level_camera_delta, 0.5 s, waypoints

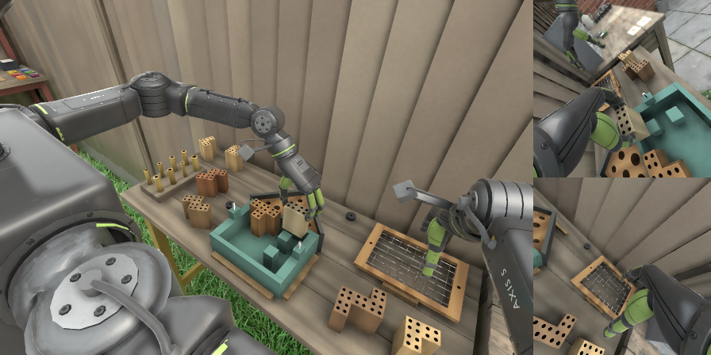R 311 403 313, 0 100 -2, 46 2 89, 96, tips 15 -12 123, 21 106 124, 4 106 125, -13 107 122, -28 104 102. L 80 443 461, 0 100 -1, -79 1 61, 53, tips 16 -13 124, 24 -81 125, 7 -81 125, -10 -43 56, -22 -42 51. Base. Camera 593, 1 60 80, 100 -1 0

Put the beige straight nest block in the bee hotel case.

R500500500 L501510501502500498486t502470493i499515498m500516496r500501500l500500500 B500500500
